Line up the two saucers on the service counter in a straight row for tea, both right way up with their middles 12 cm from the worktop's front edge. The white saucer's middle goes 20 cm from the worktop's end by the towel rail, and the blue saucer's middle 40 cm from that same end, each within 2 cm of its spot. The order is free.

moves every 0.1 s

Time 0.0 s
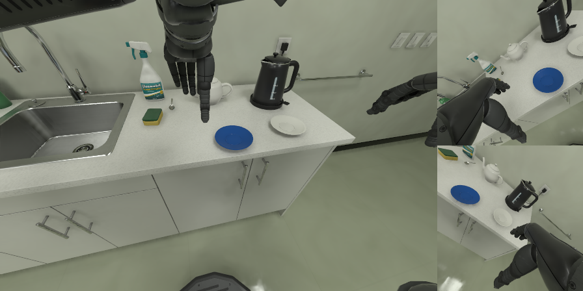C543 R599545317500600500478500598096t515488623i521606624m504606625r487607622l472604602e632533231 L491539324500600500522500402096t515512623i521394624m504394625r487393622l472396602e421506276

R499499500 L499499500
R496501504t500505501i500495501m500495500r500495500l500497502 L494499499
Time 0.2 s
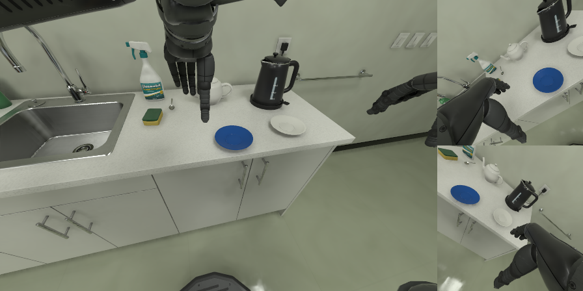C543 R599545317500600500478500598096t515488623i521606624m504606625r487607622l472604602e632533231 L491538324500600500522500402096t515512623i521394624m504394625r487393622l472396602e421506276

R491503511 L487500497
R484507522i500495501m500495500r500495500l500497502 L476500494
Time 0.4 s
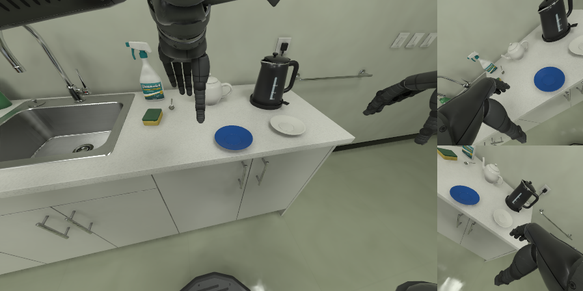C543 R598546319500600500478500598095t515492624i521601625m504603625r488603622l472602604e632533233 L489538324500600500522500402096t515512623i521394624m504394625r487393622l472396602e419506275

R477511532t500503501m500499500r500497500l500497502 L466500493
R474513535t500508502i500496501m500499500e501510544 L462499492
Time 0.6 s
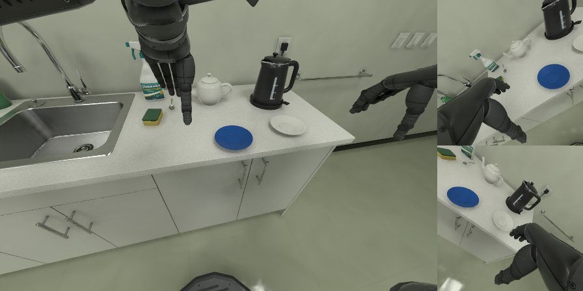C543 R592549327500600500478500598092t515494625i521600626m504601625r488600622l472600605e632534240 L481539322500600500522500402096t515512623i521394624m504394625r487393622l472396602e414507274

R476512534t500502500i500499500m500498500e499509541 L464499492
R479510530t500503500i500499500m500499500r500499500e496499531 L467499492
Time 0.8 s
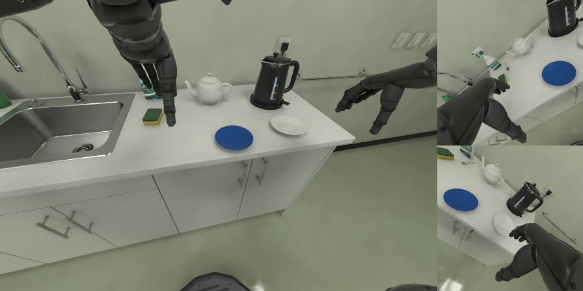C543 R588552333500600499478501598087t515497625i521598626m504600625r488600622l472599605e633535248 L474539320500600500522500402096t515512623i521394624m504394625r487393622l472396602e408509271

R480511531t500508501i500497501m500497500 L466499492
R476512535t500498500i500501500m500499500 L461499491
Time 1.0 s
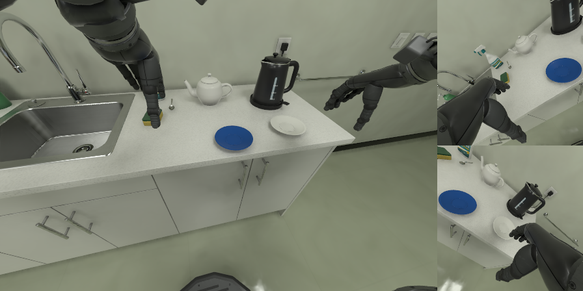C543 R584554340500600499478501598082t515501626i521597626m504599625r488599622l472599605e631532253 L467539319500600500522500402096t515512623i521394624m504394625r487393622l472396602e402510268

R472514539t500496499i500501499 L456499489
R469516542i500502499 L453500489e467511475
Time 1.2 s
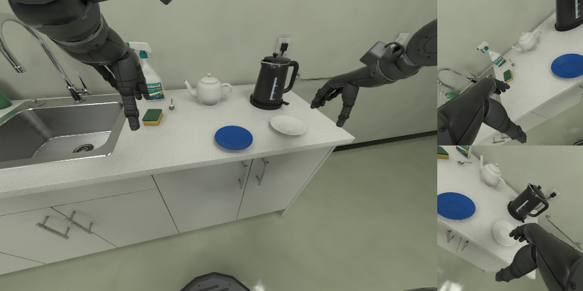C543 R579557348500600499478501598087t515497625i521598626m504599625r488599622l472599605e627523258 L459539317500600500522500402096t515512623i521394624m504394625r487393622l472396602e395513264

R469517544 L454499489e468511473
R469517545 L458499490e472512475
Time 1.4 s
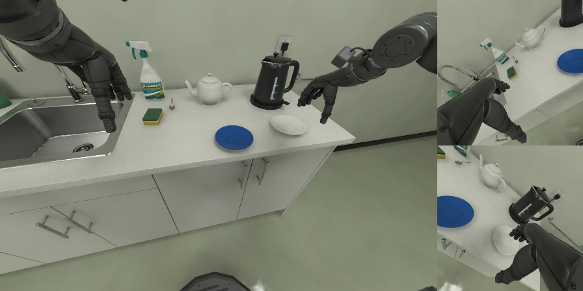C543 R574560355500600499478501598088t515495624i521599625m504599625r488599622l472599605e621516265 L452539315500600500522500402096t515512623i521394624m504394625r487393622l472396602e389515258

R470516545 L464499492e477512479
R469517545 L473500493
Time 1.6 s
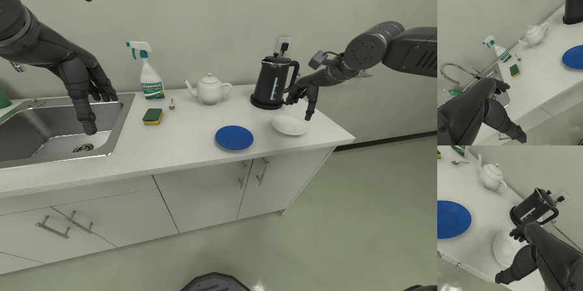C543 R568563364500600499478501598089t515495624i521599625m504599625r488599622l472599605e614512273 L445539314500600500522500402096t515512623i521394624m504394625r487393622l472396602e384517254

R470518543 L483499495
R472522540 L492499497
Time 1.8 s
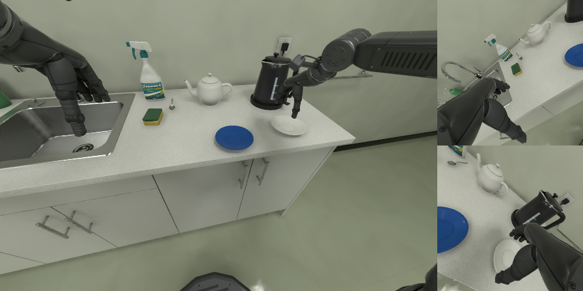C543 R562567373500600499478501598089t515495624i521599625m504599625r488599622l472599605e607510282 L441539313500600500522500402096t515512623i521394624m504394625r487393622l472396602e382519252

R477528535
R483534525
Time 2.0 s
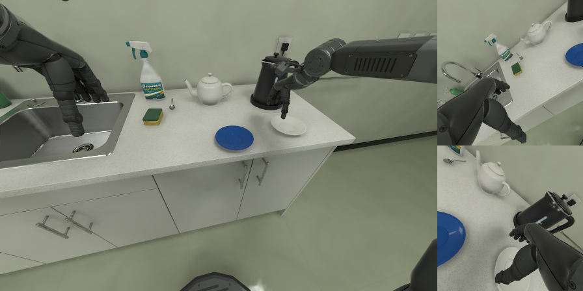C543 R557573380500600499478501598089t515495624i521599625m504599625r488599622l472599605e601511289 L440539313500600500522500402096t515512623i521394624m504394625r487393622l472396602e381519251

R490534515
R496528507
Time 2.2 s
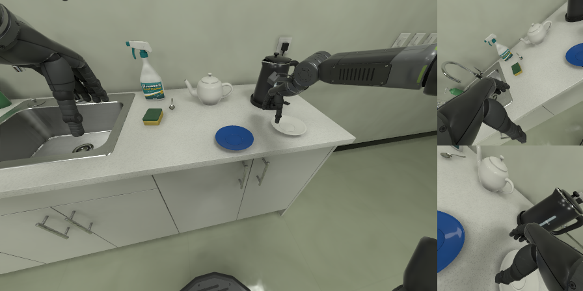C543 R554582384500600499478501598089t515495624i521599625m504599625r488599622l472599605e598513293 L440539312500600500522500402096t515512623i521394624m504394625r487393622l472396602e381519251

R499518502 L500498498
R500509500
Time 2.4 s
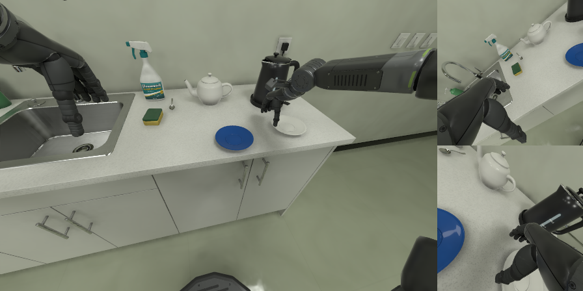C543 R554585384500600499478500598089t515495624i521599625m504599625r488599622l472599605e597514295 L440539312500600500522500402096t515512623i521394624m504394625r487393622l472396602e381519251

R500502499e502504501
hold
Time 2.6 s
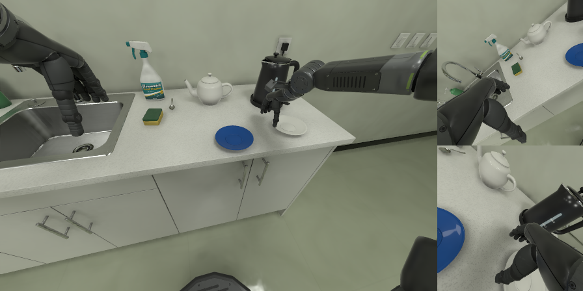C543 R554585385500600500478500598089t515495624i521599625m504599625r488599622l472599605e597515295 L440539312500600500522500402096t515512623i521394624m504394625r487393622l472396602e381519251

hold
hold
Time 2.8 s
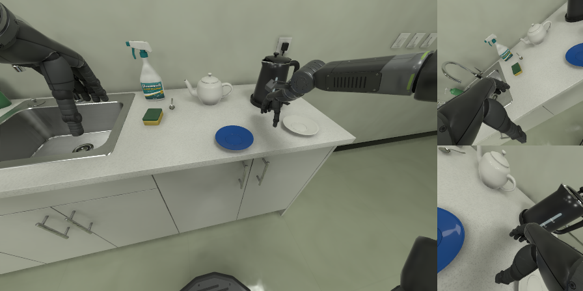C543 R554586385500600500478500598089t515495624i521599625m504599625r488599622l472599605e598515295 L440539312500600500522500402096t515512623i521394624m504394625r487393622l472396602e381519251

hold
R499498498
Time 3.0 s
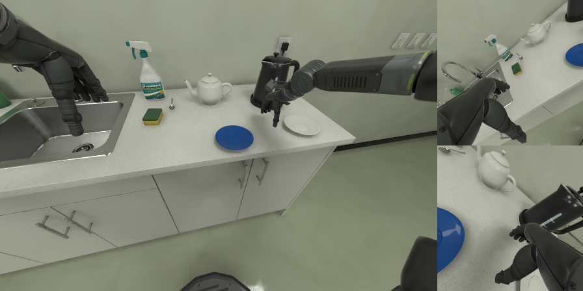C543 R554585384500600500478500598089t515495624i521599625m504599625r488599622l472599605e598515295 L440539312500600500522500402096t515512623i521394624m504394625r487393622l472396602e381519251

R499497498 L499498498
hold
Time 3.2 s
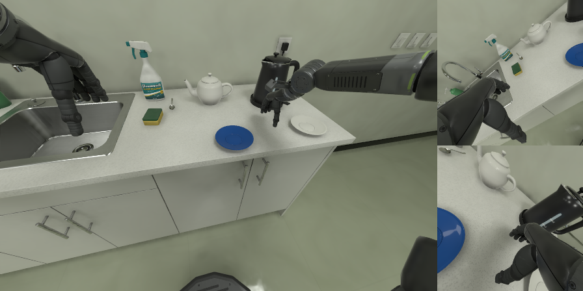C543 R554585384500600500478500598089t515495624i521599625m504599625r488599622l472599605e598515295 L440538312500600500522500402096t515512623i521394624m504394625r487393622l472396602e381519251

hold
hold
R508497498500501500500
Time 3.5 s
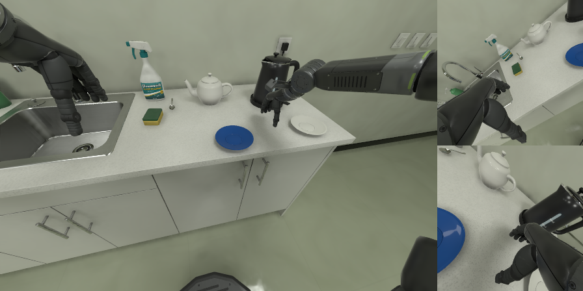C543 R554585384500600500478500598089t515495624i521599625m504599625r488599622l472599605e598515295 L440538312500600500522500402096t515512623i521394624m504394625r487393622l472396602e381519251

R518496498500503500500
R532494498501506500500
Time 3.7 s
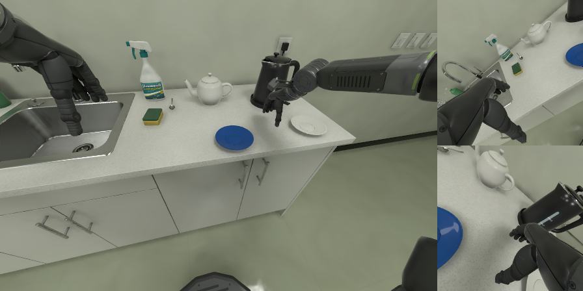C543 R557584384500600500480500598089t515495624i521599625m504599625r488599622l472599605e599515294 L440538312500600500522500402096t515512623i521394624m504394625r487393622l472396602e381519251

R542494498501508500500
R549493498500509500500
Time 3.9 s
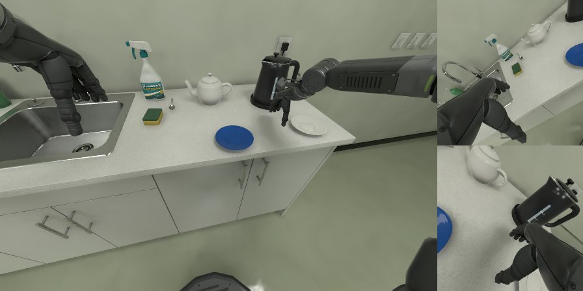C543 R565583384500600501485499599089t515495624i521599625m504599625r488599622l472599605e603516291 L440538312500600500522500402096t515512623i521394624m504394625r487393622l472396602e381519251

R553494497500509500500
R553495498500509500500
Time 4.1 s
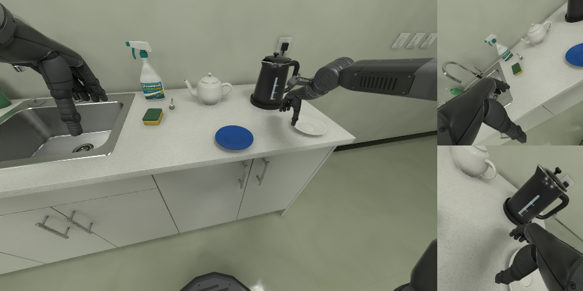C543 R575582384499600500491500600089t515495624i521599625m504599625r488599622l472599605e607517288 L440538312500600500522500402096t515512623i521394624m504394625r487393622l472396602e381519251

R553497497500510499500
R551498498500510499500
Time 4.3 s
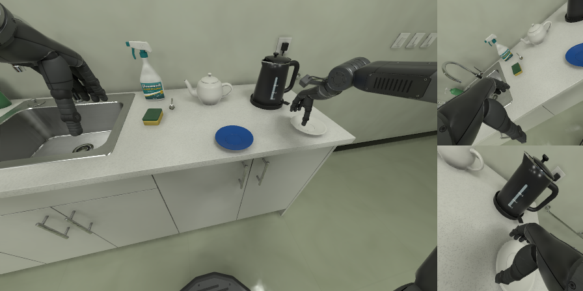C543 R586582383500600500498500600089t515495624i521599625m504599625r488599622l472599605e611519285 L440538312500600500522500402096t515512623i521394624m504394625r487393622l472396602e381519251

R551500497500509500500
R550502498500509500500
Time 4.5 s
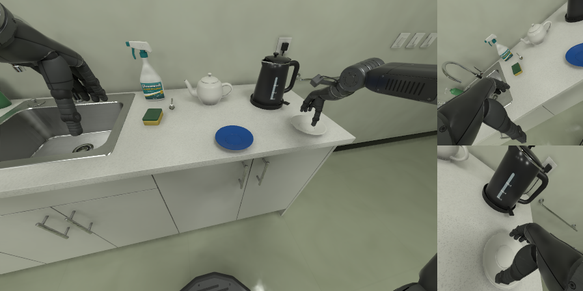C543 R597582383500600500504500600089t515495624i521599625m504599625r488599622l472599605e614521283 L440538312500600500522500402096t515512623i521394624m504394625r487393622l472396602e381519251

R549503497500509500500
R546504498500509499500
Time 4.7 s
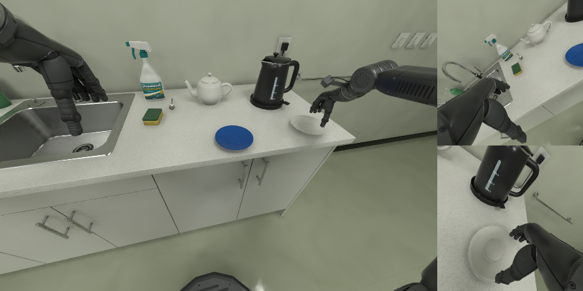C543 R606583383499600500510500599089t515495624i521599625m504599625r488599622l472599605e616524281 L440538312500600500522500402096t515512623i521394624m504394625r487393622l472396602e381519251

R543504498500508499500
R533503498500506499500
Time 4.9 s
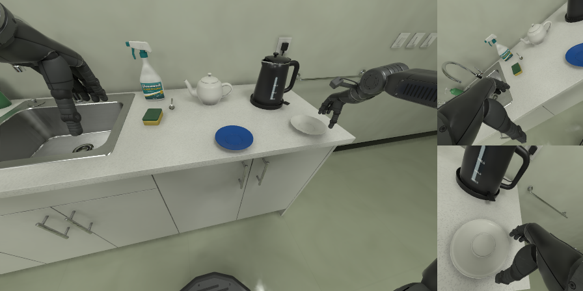C543 R613584383500600500515500599089t515495624i521599625m504599625r488599622l472599605e617526281 L440538312500600500522500402096t515512623i521394624m504394625r487393622l472396602e381519251

R522502498500504500500
R511500498
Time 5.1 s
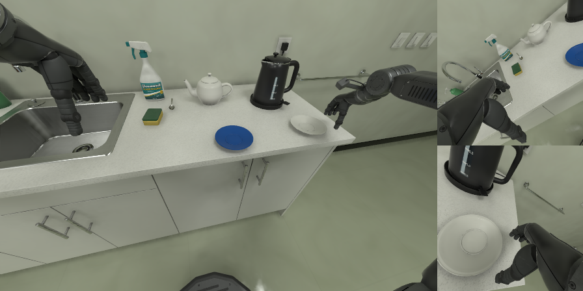C543 R620585382500600500519500598089t515495624i521599625m504599625r488599622l472599605e618527280 L440538312500600500522500402096t515512623i521394624m504394625r487393622l472396602e381519251

hold
hold
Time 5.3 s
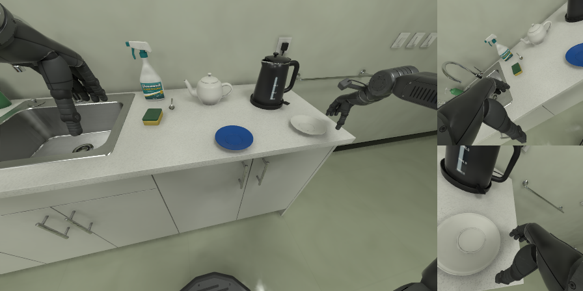C543 R622585382500600500520500598089t515495624i521599625m504599625r488599622l472599605e618528280 L440538312500600500522500402096t515512623i521394624m504394625r487393622l472396602e381519251

hold
hold
R499505499
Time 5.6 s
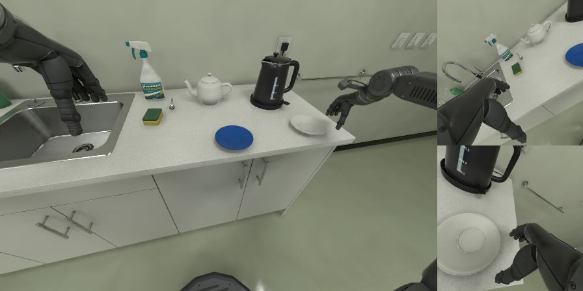C543 R622585382500600500520500598089t515495624i521599625m504599625r488599622l472599605e618527280 L440538312500600500522500402096t515512623i521394624m504394625r487393622l472396602e381519251

R499513499
R497520499500501500500
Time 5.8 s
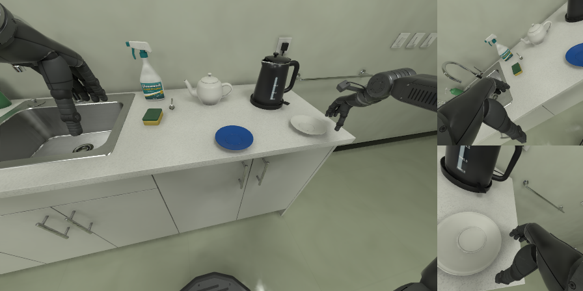C543 R622588382500600500520500598089t515495624i521599625m504599625r488599622l472599605e619528281 L440538312500600500522500402096t515512623i521394624m504394625r487393622l472396602e381519251

R493521500
R486513501
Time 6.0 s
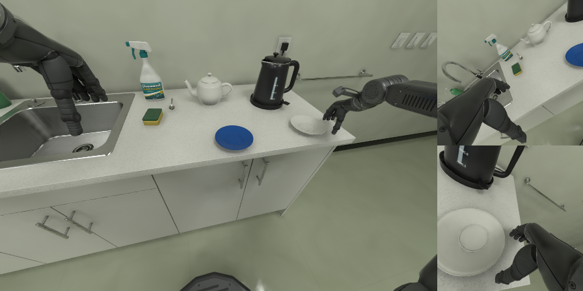C543 R621591382500600500520500598089t515495624i521599625m504599625r488599622l472599605e618529281 L440538312500600500522500402096t515512623i521394624m504394625r487393622l472396602e381519251

R480504503500499500500
R475499506501497500500 L499499498
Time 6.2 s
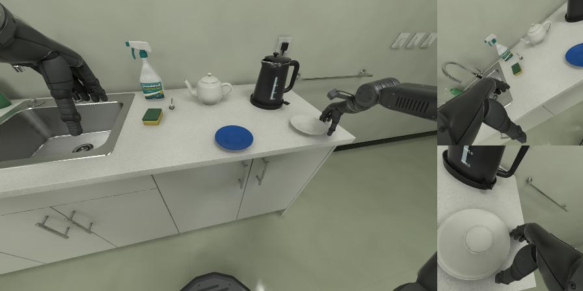C543 R618594383500600500520500598089t515495624i521599625m504599625r488599622l472599605e617528283 L440538312500600500522500402096t515512623i521394624m504394625r487393622l472396602e381519251

R473499508500496500500
R476498508500496500500
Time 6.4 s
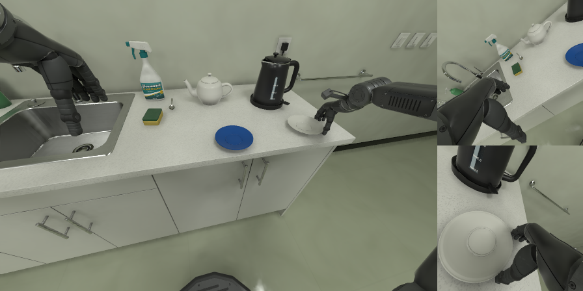C543 R613594385500600500518500598089t515495624i521599625m504599625r488599622l472599605e615527285 L440538312500600500522500402096t515512623i521394624m504394625r487393622l472396602e381519251

R482498506
R490498503
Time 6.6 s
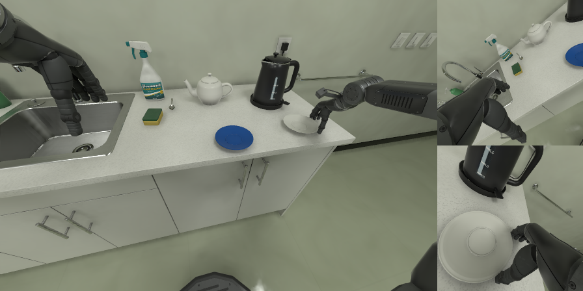C543 R609594386500600500515500599089t515495624i521599625m504599625r488599622l472599605e614527287 L440538312500600500522500402096t515512623i521394624m504394625r487393622l472396602e381519251

R496498500
hold
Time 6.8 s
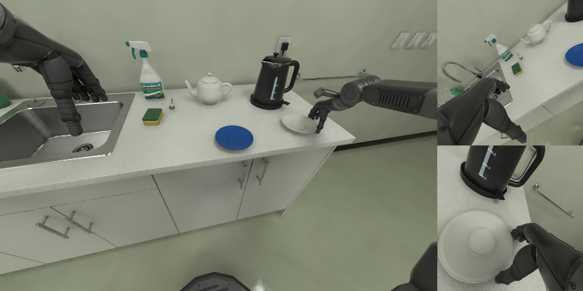C543 R607594387500600500515500599089t515495624i521599625m504599625r488599622l472599605e613527287 L440538312500600500522500402096t515512623i521394624m504394625r487393622l472396602e381519251

hold
R505491498
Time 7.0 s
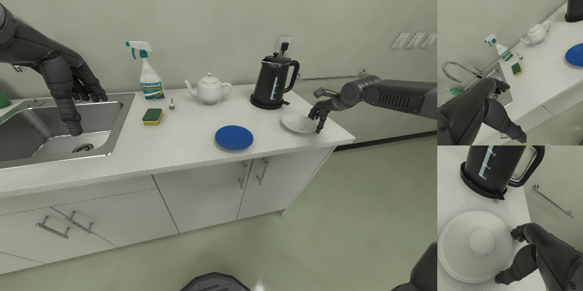C543 R607594387500600500515500599089t515495624i521599625m504599625r488599622l472599605e613527287 L440538312500600500522500402096t515512623i521394624m504394625r487393622l472396602e381519251

R508481498
R505468497
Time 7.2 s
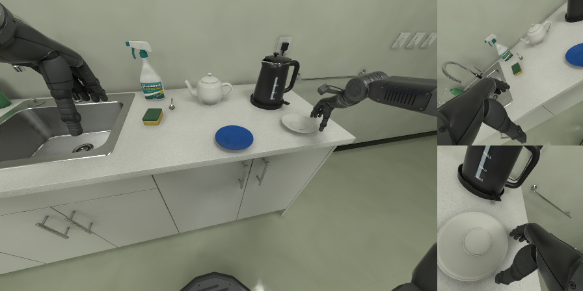C543 R609590387500600500515500599089t515495624i521599625m504599625r488599622l472599605e614526286 L440538312500600500522500402096t515512623i521394624m504394625r487393622l472396602e381519251

R497463495500499500500
R487470494500497499500
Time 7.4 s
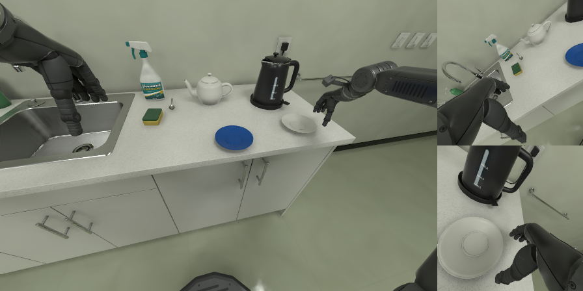C543 R608582386500600500515500599089t515495624i521599625m504599625r488599622l472599605e614524284 L440538312500600500522500402096t515512623i521394624m504394625r487393622l472396602e381519251

R479483492500495499500e498489495
R470494490500494500500e498490495
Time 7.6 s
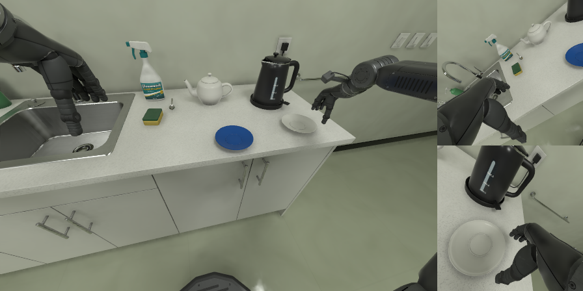C543 R604580385500600500511500599089t515495624i521599625m504599625r488599622l472599605e614522283 L440538312500600500522500402096t515512623i521394624m504394625r487393622l472396602e381519251

R462497488500493500500
R453499485500491500500
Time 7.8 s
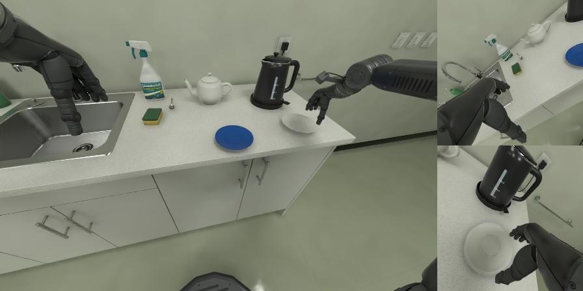C543 R598580383500600500507500600089t515495624i521599625m504599625r488599622l472599605e614520282 L440538312500600500522500402096t515512623i521394624m504394625r487393622l472396602e381519251

R446498483500490500500
R441498482500489500500
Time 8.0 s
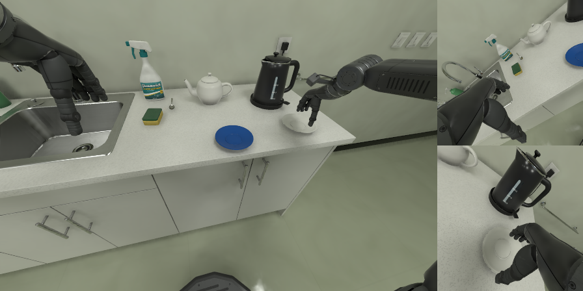C543 R585580379500600500499500600089t515495624i521599625m504599625r488599622l472599605e613518282 L440538312500600500522500402096t515512623i521394624m504394625r487393622l472396602e381519251

R440498482500489500500
R442498482500489501500
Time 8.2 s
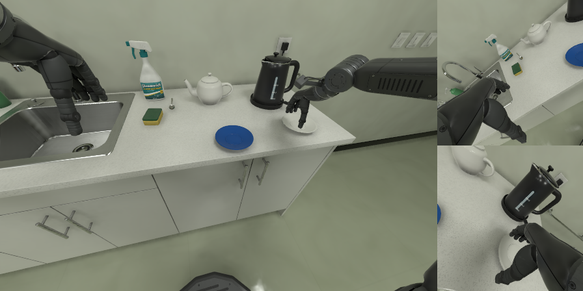C543 R573580376501600500491500600089t515495624i521599625m504599625r488599622l472599605e611515282 L440538312500600500522500402096t515512623i521394624m504394625r487393622l472396602e381519251

R442498482500490501500
R442498482500490500500
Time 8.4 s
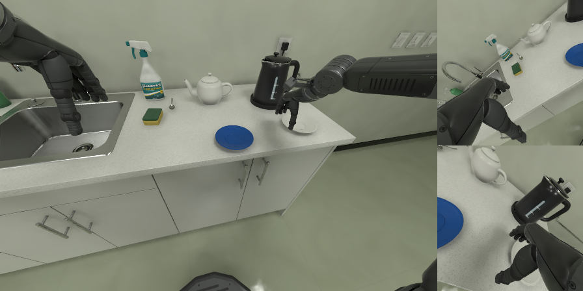C543 R562580372500600500484500599089t515495624i521599625m504599625r488599622l472599605e608513283 L440538312500600500522500402096t515512623i521394624m504394625r487393622l472396602e381519251

R441498482500489500500
R442498482500489500500
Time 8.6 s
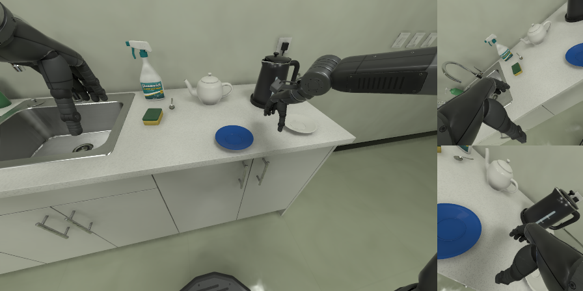C543 R550580369500600500477500597089t515495624i521599625m504599625r488599622l472599605e604510285 L440538312500600500522500402096t515512623i521394624m504394625r487393622l472396602e381519251

R442499482500489500500e483496514
R442499482500489500500e486505518
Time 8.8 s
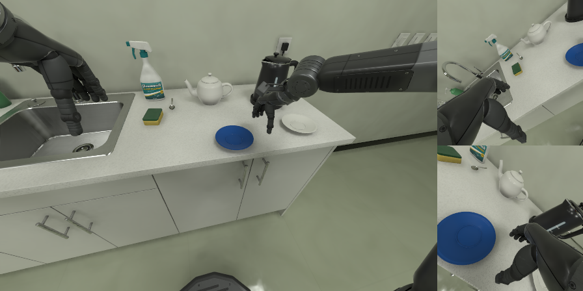C543 R539580366501600501469500595089t515495624i521599625m504599625r488599622l472599605e600508288 L440538312500600500522500402096t515512623i521394624m504394625r487393622l472396602e382519251

R443499482499490501500e487510520
R443499482499490501500e484512522
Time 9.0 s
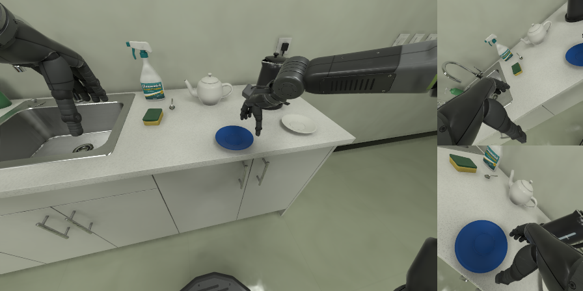C543 R527580362500600500463500593089t515495624i521599625m504599625r488599622l472599605e597510291 L440538312500600500522500402096t515512623i521394624m504394625r487393622l472396602e381519251

R442498482500489501500e483515524
R445498483501490500500e480512522
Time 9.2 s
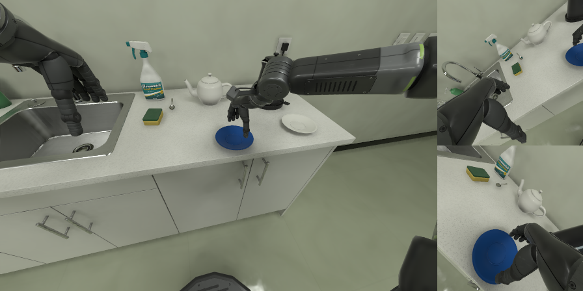C543 R519580360500600500458500591089t515495624i521599625m504599625r488599622l472599605e594513296 L440538312500600500522500402096t515512623i521394624m504394625r487393622l472396602e381519251

R450498484500491500500e475504518
R459499487500492501500e478504515
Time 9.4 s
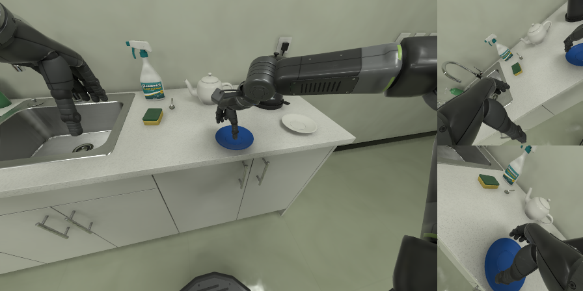C543 R506579356501600500451500587089t515495624i521599625m504599625r488599622l472599605e589514300 L440538312500600500522500402096t515512623i521394624m504394625r487393622l472396602e382519251

R469499490500493501500e486507512
R478502492500495501500e489508510
